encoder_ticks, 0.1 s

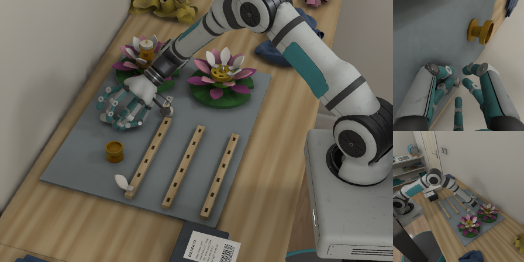R joints 42 56 86 73 58 -92, 665 -277 38, 65 50 -57, 74 -26 62, 54, tips 0 -27 147, 26 -8 147, 9 13 147, -36 50 147, -16 -5 147. Torso joints 622. Base. Camera 429 962 1246, 0 -71 -71, -100 -3 3
2531,2683,3023,2882,2703,997,54,0,-27,147,26,-8,147,9,13,147,-36,50,147,-16,-5,147,622,0,0,2048

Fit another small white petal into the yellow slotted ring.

2541,2677,3029,2875,2709,996,54,0,-27,147,25,-8,147,9,13,147,-36,50,147,-16,-5,147,622,0,0,2048
